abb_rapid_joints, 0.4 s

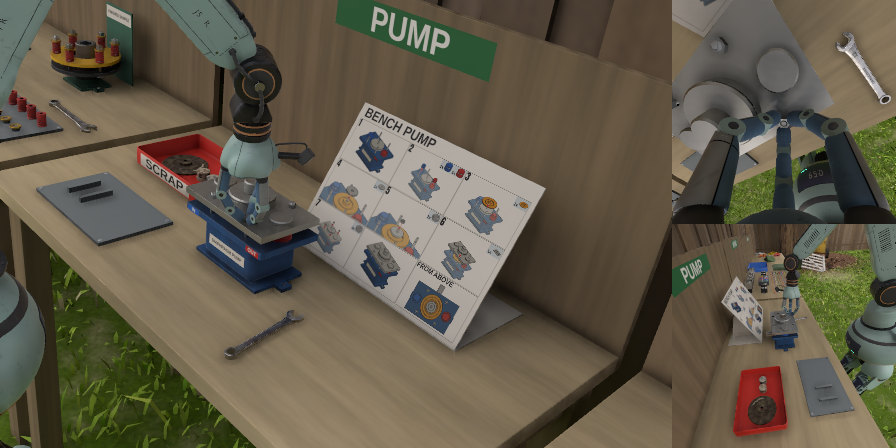R joints 21 14 117 11 41 129, 400 -134 142, 7 6 -100, -92 -38 -9, 9, tips 0 -13 147, 11 6 146, -11 6 146. Torso joints 287. Base. Camera -324 -1022 758, 64 60 -48, 73 -68 12
MoveAbsJ [20.9,14.1,116.6,10.8,40.6,128.9], vmax, fine, tool0;
g_MoveTo 9.3;
Set_thumb [0.0,-12.9,146.6];
Set_index [10.7,6.5,145.9];
Set_middle [-11.1,6.0,145.8];
Set_torso [287.5];
Set_base [0.0,0.0,0.0];

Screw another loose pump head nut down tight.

MoveAbsJ [20.9,14.1,116.8,10.9,40.4,168.4], vmax, fine, tool0;
g_MoveTo 0.0;
Set_thumb [0.0,-10.0,144.9];
Set_index [5.4,5.9,143.9];
Set_middle [-7.1,3.8,143.7];
